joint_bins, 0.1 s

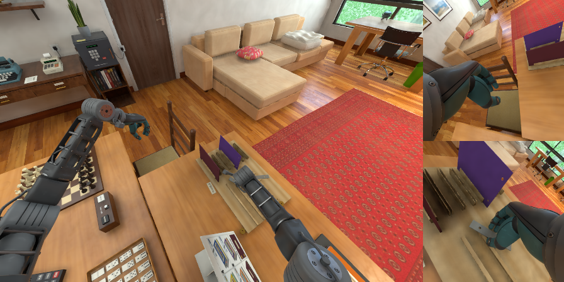R joints 62 -9 -90 29 -136 49 -114, 661 34 30, -12 8 -99, 98 -15 -13, 22, tips 15 28 124, 24 65 126, 6 65 125, -10 40 66. L joints 31 53 -7 82 59 -78 -9, 593 511 283, -6 -1 -100, -99 14 6, 20, tips 15 -29 124, 24 -64 125, 6 -64 125, -10 -40 66. Torso joints 455. Base. Camera 233 28 817, 62 24 -75, 36 -93 0

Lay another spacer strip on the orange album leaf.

128 127 128 125 128 127 127 58 128 128 128 128 128 128 128 128 128 128 128 128 128 128 128 128 128 128 128 52 128 128 128 128 128 128 128 128 128 128 128 128 128 128 128 128
